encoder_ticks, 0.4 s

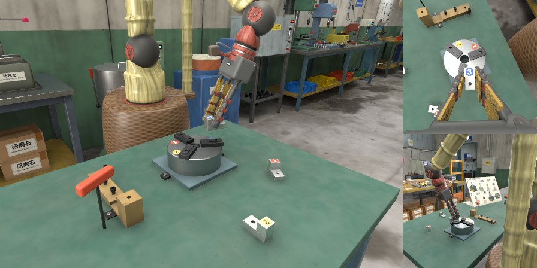R joints -31 -1 37 97 -22 60 -50, 452 148 132, -2 -38 -92, -100 -6 4, 26. Torso joints 158. Camera 1087 -90 388, -87 28 -41, 30 96 2
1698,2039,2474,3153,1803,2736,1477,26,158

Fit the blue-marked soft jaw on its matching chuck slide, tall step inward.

1723,2086,2478,3111,1779,2763,1586,17,158
